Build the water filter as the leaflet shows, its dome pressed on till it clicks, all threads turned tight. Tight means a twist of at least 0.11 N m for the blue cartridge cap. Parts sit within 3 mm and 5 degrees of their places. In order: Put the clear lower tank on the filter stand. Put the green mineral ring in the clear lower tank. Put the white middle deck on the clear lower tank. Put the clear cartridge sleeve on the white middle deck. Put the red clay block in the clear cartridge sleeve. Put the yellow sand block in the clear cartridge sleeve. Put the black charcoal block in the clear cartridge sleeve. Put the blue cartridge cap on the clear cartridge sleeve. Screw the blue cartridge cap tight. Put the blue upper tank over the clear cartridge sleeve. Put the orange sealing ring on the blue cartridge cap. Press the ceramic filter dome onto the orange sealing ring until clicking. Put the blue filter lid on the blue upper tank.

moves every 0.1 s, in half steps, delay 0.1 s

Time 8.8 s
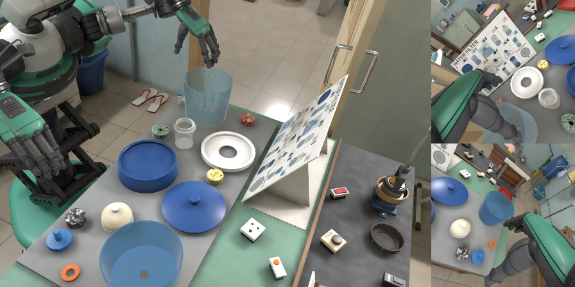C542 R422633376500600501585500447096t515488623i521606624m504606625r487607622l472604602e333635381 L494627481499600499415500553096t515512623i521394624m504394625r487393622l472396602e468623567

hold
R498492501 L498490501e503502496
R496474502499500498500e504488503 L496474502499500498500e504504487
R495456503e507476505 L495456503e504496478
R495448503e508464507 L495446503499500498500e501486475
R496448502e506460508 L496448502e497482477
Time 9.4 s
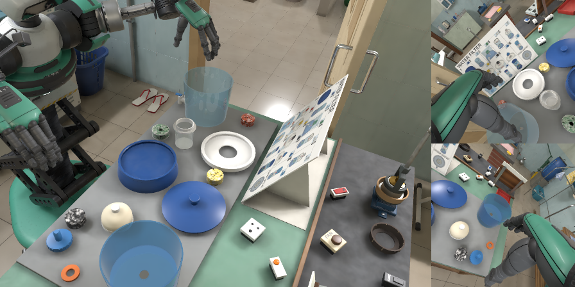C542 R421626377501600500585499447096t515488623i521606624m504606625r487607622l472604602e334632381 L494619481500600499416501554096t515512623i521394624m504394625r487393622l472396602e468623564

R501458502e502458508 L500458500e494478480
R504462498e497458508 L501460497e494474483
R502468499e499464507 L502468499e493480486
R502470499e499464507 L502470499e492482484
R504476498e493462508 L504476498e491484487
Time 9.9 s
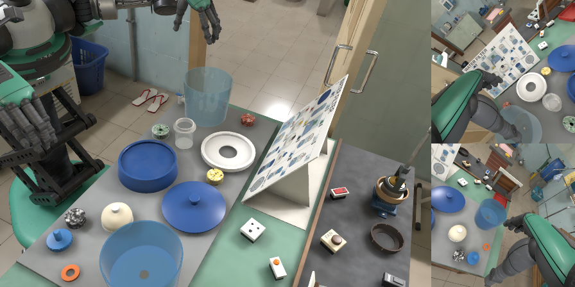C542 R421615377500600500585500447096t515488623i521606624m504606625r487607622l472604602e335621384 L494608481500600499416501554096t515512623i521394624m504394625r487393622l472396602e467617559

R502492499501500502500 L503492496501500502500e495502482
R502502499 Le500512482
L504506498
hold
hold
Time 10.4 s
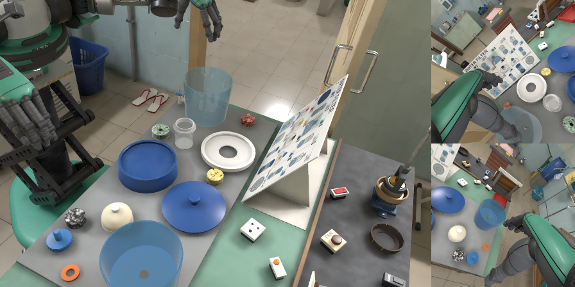C542 R422614376499600501585501447096t515488623i521606624m504606625r487607622l472604602e334616385 L495607480499600499416499554096t515512623i521394624m504394625r487393622l472396602e466617556

hold
L496496502 B502500501
B507500503
B514499506
B520498508
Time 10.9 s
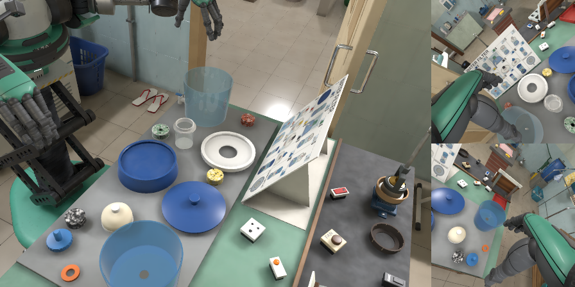C542 R423613376500600500585500447096t515488623i521606624m504606625r487607622l472604602e336616384 L496606481499600499415500553096t515512623i521394624m504394625r487393622l472396602e467617555

B525498510
B529499512
B533499514
B535498515
B536498515
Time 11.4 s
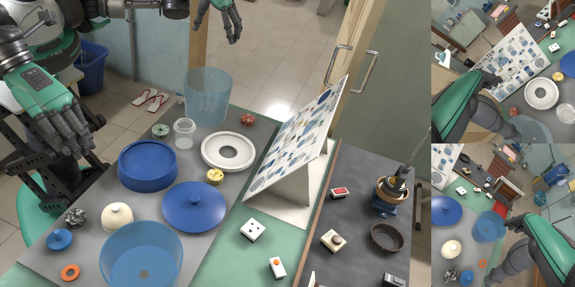C542 R442613370500600500587500451096t515488623i521606624m504606625r487607622l472604602e352616375 L510606478499600499413500549096t515512623i521394624m504394625r487393622l472396602e476617552

B536498515
B536498515
B534498514
B530498512
B526499511
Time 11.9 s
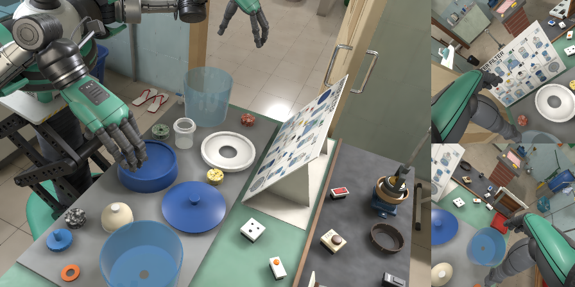C542 R466613364500600501590501456096t515488623i521606624m504606625r487607622l472604602e376616364 L528607476499600499410499544096t515512623i521394624m504394625r487393622l472396602e490617548

B522499509
B516499507
B510499504
hold
hold
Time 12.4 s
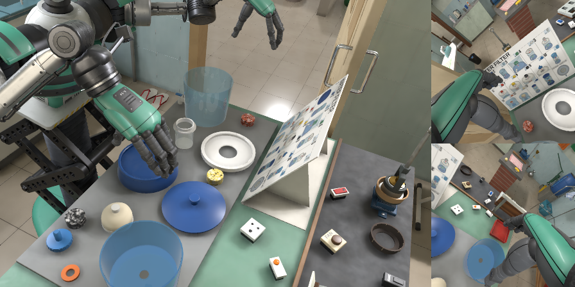C542 R478614362499600501591501458096t515488623i521606624m504606625r487607622l472604602e389616359 L536607475499600499409499542096t515512623i521394624m504394625r487393622l472396602e497617546

hold
hold
hold
hold
hold
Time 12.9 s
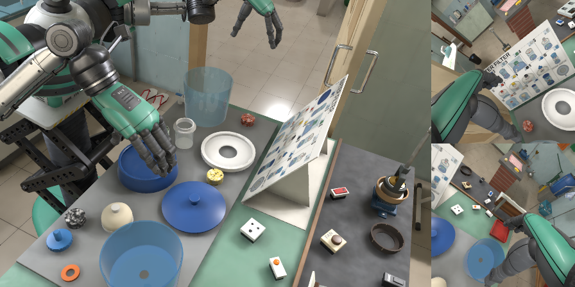C542 R477613362500600500591500458096t515488623i521606624m504606625r487607622l472604602e389616359 L536606475499600499409500542096t515512623i521394624m504394625r487393622l472396602e497617546

hold
hold
E497507
E489526
R500500500 L500500500 E480546
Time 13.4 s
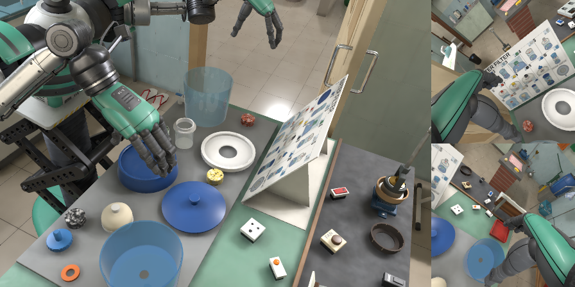C542 R477613362500600500591500458096t515488623i521606624m504606625r487607622l472604602e389616359 L536606475499600499409500542096t515512623i521394624m504394625r487393622l472396602e498616546

E477552
E483539
hold
hold
hold
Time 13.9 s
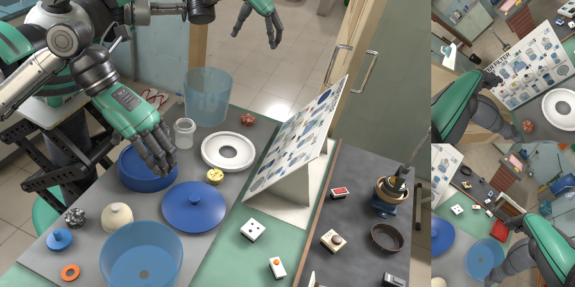C542 R477613362500600500591500458096t515488623i521606624m504606625r487607622l472604602e389616359 L536606475499600499409500542096t515512623i521394624m504394625r487393622l472396602e498617546

hold
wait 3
L503504505500502500500
L510518517500506500500
L518534534501510502500e489516547
L522550552501514502500e481520568
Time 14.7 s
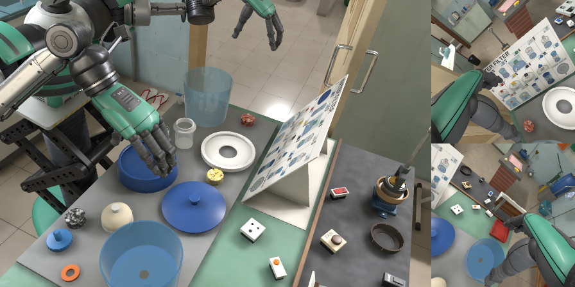C542 R477613362500600501591500458096t515488623i521606624m504606625r487607622l472604602e389616359 L537609478499600499411500545096t515512623i521394624m504394625r488393622l472396602e497618548

L523562564500516500500e471524584
L520568572500518500500e461524591
L510568575500518500500e451516593
L502562572500516500500e447508586
L498552563500514500500e449502572
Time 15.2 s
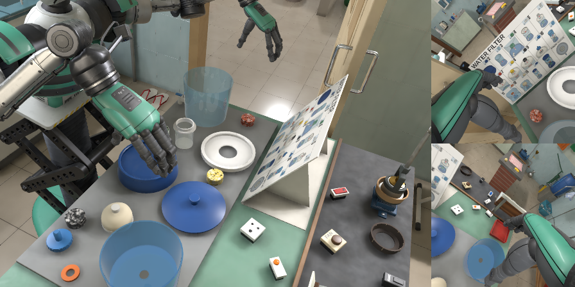C542 R477613362500600501591500458096t515488623i521606624m504606625r487607622l472604602e389616359 L542626496499600500419500558096t515512623i521394624m504394625r488393622l472396602e488623570

L497540550500512500500
L496526535
L498514519500502500500
hold
hold
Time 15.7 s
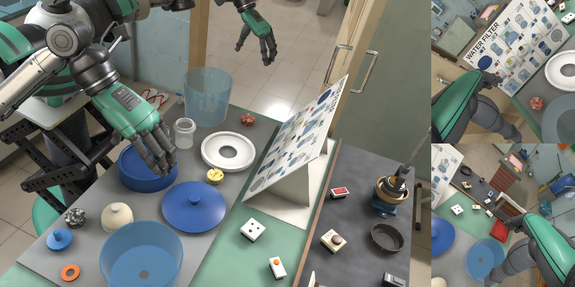C542 R477613362500600500591500458096t515488623i521606624m504606625r487607622l472604602e389616359 L542634506500600500423500564096t515512623i521394624m504394625r487393622l472396602e478623583

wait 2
R501500502
R503502505504500498500
R506506513510498498500
R507508521514496496500
R511512528519496493500
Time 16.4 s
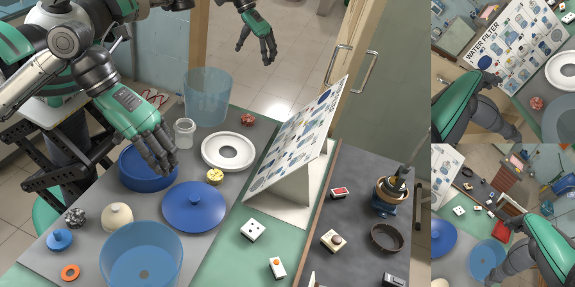C542 R478614364501600504591501459096t515488623i521606624m504606625r487607622l472604602e389617359 L542634506500600500423500564096t515512623i521394624m504394625r487393622l472396602e478623583

R513514538525496493500e493504499
R515514546530496493500e488504499
R515514552537498494500e488508499
R514512559545498492500e488512499
R513510567551498492500e488516499
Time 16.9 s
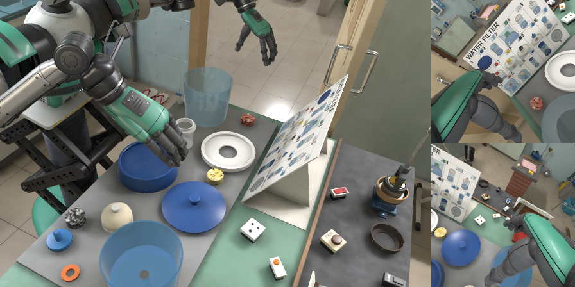C542 R482618376506596529593505463096t515488623i521606624m504606625r487607622l472604602e388618359 L542634506500600500423500564096t515512623i521394624m504394625r487393622l472396602e478623583

R512502569557500494500e491516500
R509494571565502497500e487514500
R507484572571504500500e482514499
R505476568579508503500e485516500
R506464561586510509500e480516500
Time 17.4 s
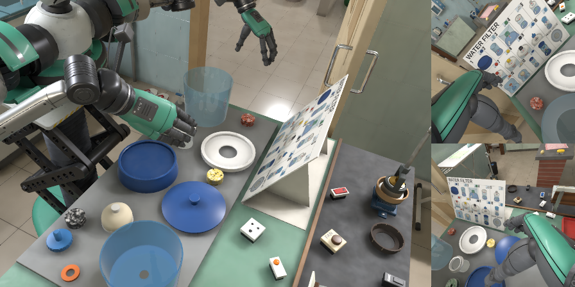C542 R485616397510566575593521469096t515488623i521606624m504606625r487607622l472604602e384623359 L542634506500600500423500564096t515512623i521394624m504394625r487393622l472396602e478623583

R507456548590512514500e480516500
R508450532597516519500e478516501
R510446513601518524500e477516502
R513438490604518529500e478512501
R514426467606516528500e483508501
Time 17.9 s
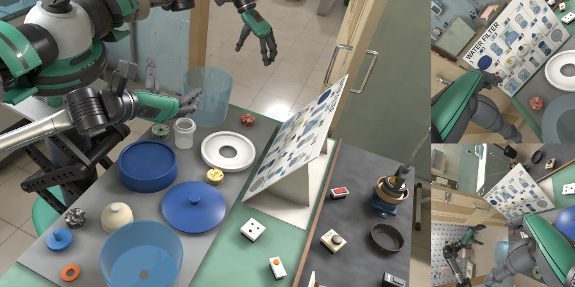C542 R488601408520488597583554490096t515488623i521606624m504606625r487607622l472604602e379627359 L542634506500600500423500564096t515512623i521394624m504394625r487393622l472396602e478623583

R513416448606512528500e483508501
R509410430605510526500e486504502
R509420414606506528500e483504501
R508436404608504529500
R509456396609500531500
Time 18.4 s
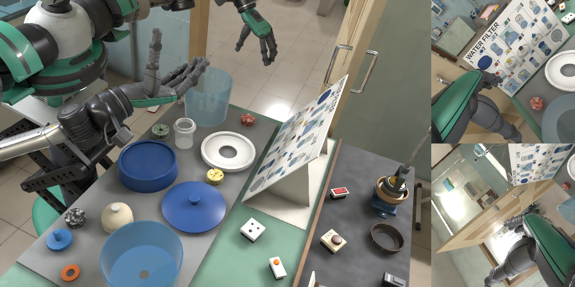C542 R492577391543421544568560542096t515488623i521606624m504606625r487607622l472604602e374628359 L542634506500600500423500564096t515512623i521394624m504394625r487393622l472396602e478623583

R511476396612496532500
R513498399613494534500e487500501
R510518407611492535500e483498501
R509534419608488534500e487500501
R509548434607486532500e487502501
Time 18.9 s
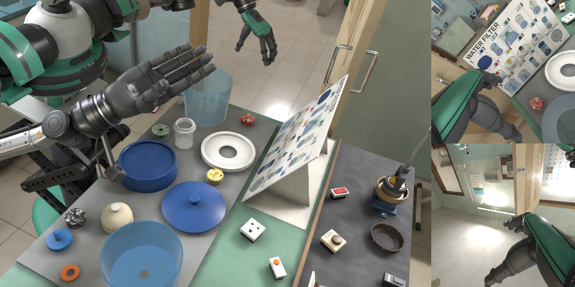C542 R496574360569437463554509584096t515488623i521606624m504606625r487607622l472604602e370629360 L542634506500600500423500564096t515512623i521394624m504394625r487393622l472396602e478623583

R506554451607486532500
R501548464609484531500
R493526470612482528500e500502500
R484512479611484526500
R485530491597490532500
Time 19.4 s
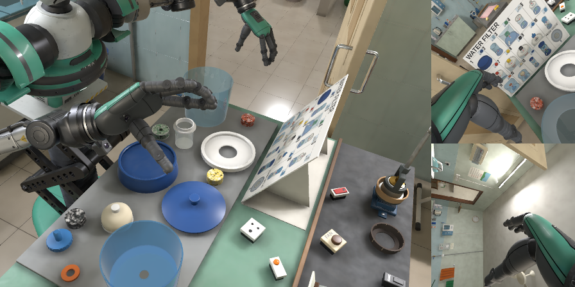C542 R497589347583514447551442564096t515488623i521606624m504606625r487607622l472604602e368629360 L542634506500600500423500564096t515512623i521394624m504394625r487393622l472396602e478623583

R488558492568498543500
R486580493547504549500e511502499
R481586491536508549500e511506499
R475580494532512549500e506502499
R470572496528512547500e508498498
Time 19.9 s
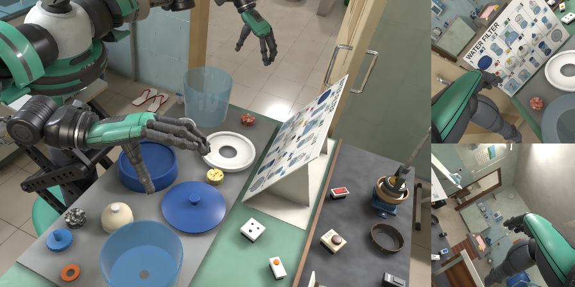C542 R492608346565571472576439522096t515488623i521606624m504606625r487607622l472604602e370629360 L542634506500600500423500564096t515512623i521394624m504394625r487393622l472396602e478623583

R463560497526514543500e506500499
R462556498525514539500e506502499
R461546501521514536500e506500499
R461542502520512533500e506500499
R464534503518512529500e506500499
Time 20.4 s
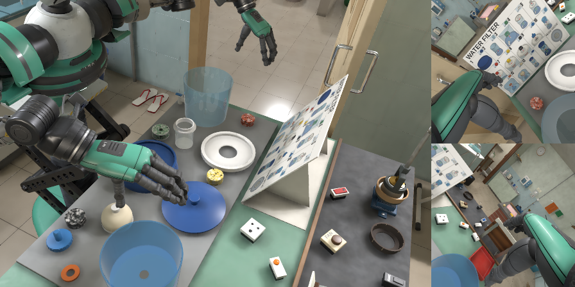C542 R481625345530595486595470499096t515488623i521606624m504606625r487607622l472604602e372629360 L542634506500600500423500564096t515512623i521394624m504394625r487393622l472396602e478623583

R468528502514512526500e506500499
R470522503511510524500e506500499
R474518501509508520500e504500500
R478514501507508515500e504500500
R483508501505506511500
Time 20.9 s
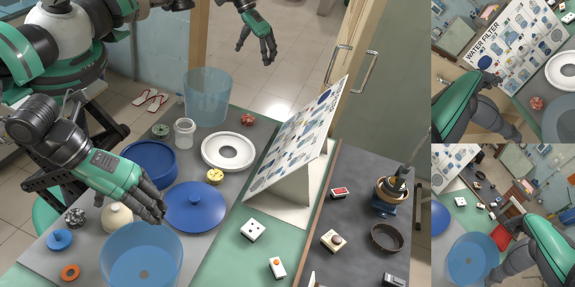C542 R471633346506600497599494486096t515488623i521606624m504606625r487607622l472604602e373629359 L542634506500600500423500564096t515512623i521394624m504394625r487393622l472396602e478623583

R490506502503504507500
R496502502502502504500
R498500501501500502500
hold
hold
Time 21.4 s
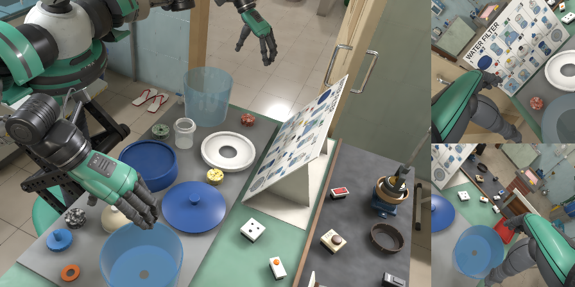C542 R468634347500600500599500483096t515488623i521606624m504606625r487607622l472604602e373629359 L542634506500600500423500564096t515512623i521394624m504394625r487393622l472396602e478623583

hold
R500500500
Li501500500r500516501l500505502
Li502500500m501500500r500544493l502529507
Li502500500m502500500r502562465l506558491
Lr503547448l507558463
Lr502518458l505532455
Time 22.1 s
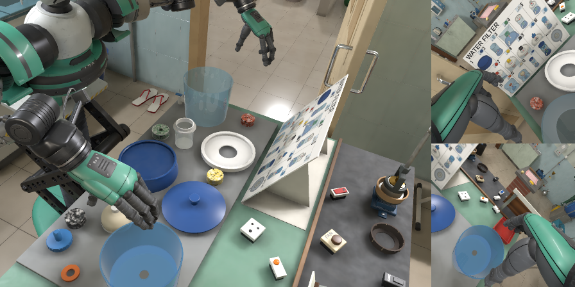C542 R468634347500600500599500483096t515488623i521606624m504606625r487607622l472604602e373629359 L542634506500600500423500564096t515512623i523395624m505394625r489451600l476444603e478623583

Lr501503482l501507468
Ll500500490
Lt500499500i501505501m500502500r500501495l500499495
L490510493503502501500t500493501i501510501m500507500
L481522482503504503500t500489501i500514501m500512500
